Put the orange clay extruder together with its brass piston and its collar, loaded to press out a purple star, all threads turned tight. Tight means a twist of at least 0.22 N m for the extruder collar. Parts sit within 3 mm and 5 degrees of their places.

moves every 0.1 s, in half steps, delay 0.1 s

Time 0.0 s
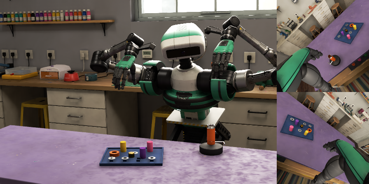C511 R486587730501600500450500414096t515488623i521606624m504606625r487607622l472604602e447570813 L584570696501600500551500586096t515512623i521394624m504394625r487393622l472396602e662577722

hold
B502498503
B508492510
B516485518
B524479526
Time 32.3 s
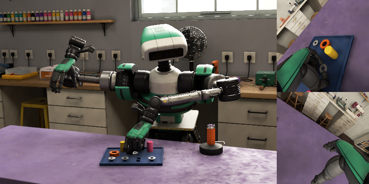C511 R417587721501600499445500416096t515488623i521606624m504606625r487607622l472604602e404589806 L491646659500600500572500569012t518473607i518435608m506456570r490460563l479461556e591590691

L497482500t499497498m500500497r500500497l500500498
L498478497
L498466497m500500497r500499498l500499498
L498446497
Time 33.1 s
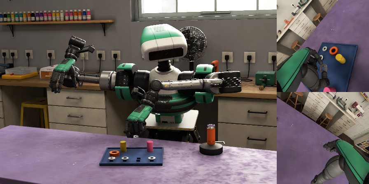C511 R416587721501600499445500416096t515488623i521606624m504606625r487607622l472604602e404589806 L494626659500600499571500570012t518472607i518435608m506456565r490459558l479459552e593581693

L595464497500492500500
L604478498502494499500e608502539
L606486498502494499500e609506548
L606488501502492499500e607514555
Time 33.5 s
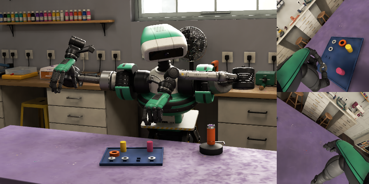C511 R417587721501600499445500416096t515488623i521606624m504606625r487607622l472604602e404589807 L513616659500600499567501574012t518472607i518435608m506455564r490458557l479459552e610579698

L608490500502492499500e597518559
L606488498502492499500e592520565
L606490498502494499500e587526568
L606488498502494499500e579528574
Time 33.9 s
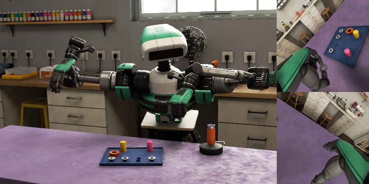C511 R417587721501600499445500416096t515488623i521606624m504606625r487607622l472604602e404589807 L537613659500600499563501578012t518472607i518435608m506455564r490458557l479459552e628582709

L606492498502492499500e573530576
L604500498500492497500
L585514499
L553530499502498499500
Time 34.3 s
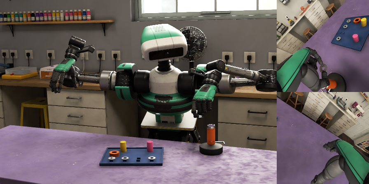C511 R417587721501600499445500416096t515488623i521606624m504606625r487607622l472604602e404589807 L561611659500600499558501581012t518472607i518435608m506455564r490458557l479459552e642587722

L528536498502498499500
L508530497
L499516498
L496508498
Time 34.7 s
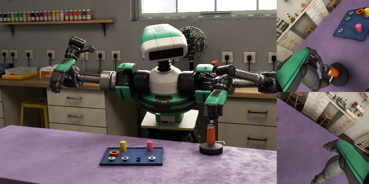C511 R417587721501600499445500416096t515488623i521606624m504606625r487607622l472604602e404589807 L569617660500600500557500582012t518472607i518435608m506455564r490458557l479459552e646591729

hold
hold
hold
L498508497
L498514497
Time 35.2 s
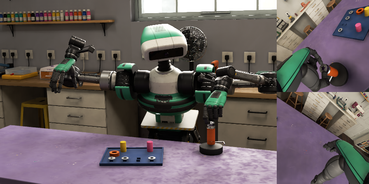C511 R417587721501600499445500416096t515488623i521606624m504606625r487607622l472604602e404589807 L569617660500600500557500582012t518472607i518435608m506455564r490458557l479459552e646591729

L498514497
L496510498
hold
hold
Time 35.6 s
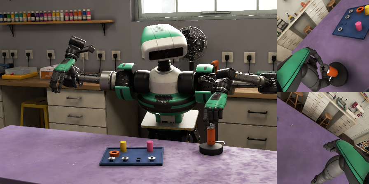C511 R417587721501600499445500416096t515488623i521606624m504606625r487607622l472604602e404589807 L569620659500600500557500582012t518472607i518435608m506455564r490458557l479459552e646591729

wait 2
Lt499498499i500503499
Lt500499500i500501500
Lt500501500i500499500
Lt500502500i500498500
